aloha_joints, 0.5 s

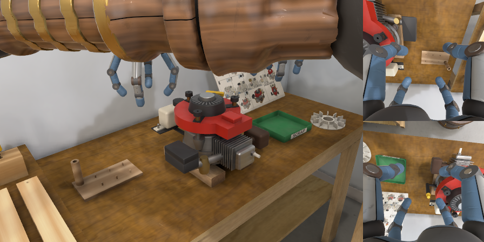R joints 59 83 -85 112 85 -97 -2, 632 -303 1065, 0 0 -100, 59 81 0, 115, tips 0 -72 179, 62 0 179, 0 62 179, -62 0 179. L joints 35 87 -86 95 86 -94 22, 719 125 1077, 0 1 -100, -79 62 0, 114, tips 0 72 179, 61 0 179, 0 -61 179, -61 0 179. Torso joints 379. Base. Camera 6 481 1373, 74 -49 -45, -57 -82 -4
[0.605, 1.512, -1.498, 1.660, 1.509, -1.649, 0.387, 0.58, 0.000, 0.072, 0.179, 0.061, 0.000, 0.179, 0.000, -0.061, 0.179, -0.061, 0.000, 0.179, 1.034, 1.449, -1.492, 1.956, 1.487, -1.688, -0.027, 0.59, 0.000, -0.072, 0.179, 0.062, 0.000, 0.179, 0.000, 0.062, 0.179, -0.062, 0.000, 0.179, 0.379, 0.000, 0.000, 0.000]

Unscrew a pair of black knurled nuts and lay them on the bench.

[0.537, 1.527, -1.518, 1.652, 1.528, -1.626, -0.431, 0.35, 0.000, 0.047, 0.179, 0.037, 0.000, 0.179, 0.000, -0.037, 0.179, -0.037, 0.000, 0.179, 0.950, 1.445, -1.482, 1.888, 1.471, -1.691, 0.288, 0.35, 0.000, -0.049, 0.179, 0.037, 0.000, 0.179, 0.000, 0.037, 0.179, -0.037, 0.000, 0.179, 0.375, 0.000, 0.000, 0.000]
